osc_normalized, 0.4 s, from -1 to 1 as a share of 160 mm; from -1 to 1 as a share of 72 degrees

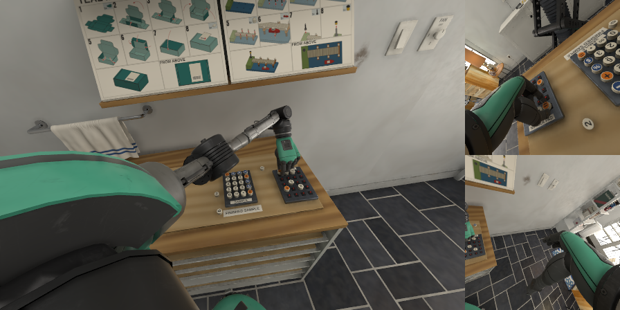R 482 -72 1281, 0 0 -100, 100 0 0, 96, tips 15 -12 123, 21 106 124, 4 106 125, -13 107 122, -28 104 102. L 555 250 803, 1 1 -100, 64 77 1, 6, tips 15 -30 124, 16 -59 125, 7 -45 63, -10 -42 56, -22 -42 51. Base. Head 43 34. Camera 129 61 1284, 51 56 -65, 67 -73 -10

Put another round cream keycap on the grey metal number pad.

[0.000, 0.000, 0.000, 0.000, 0.000, 0.000, -1.00, 0.000, 0.000, 0.000, 0.000, 0.000, 0.000, 0.000, 0.000, 0.000, 0.000, 0.000, 0.000, 0.000, 0.000, 0.000, -0.002, 0.002, -0.033, 0.000, 0.000, 0.000, 1.00, 0.000, 0.000, 0.000, 0.000, 0.000, 0.000, 0.000, 0.000, 0.000, 0.000, 0.000, 0.000, 0.000, 0.000, 0.000, 0.000, 0.000, 0.000, 0.000, 0.000]
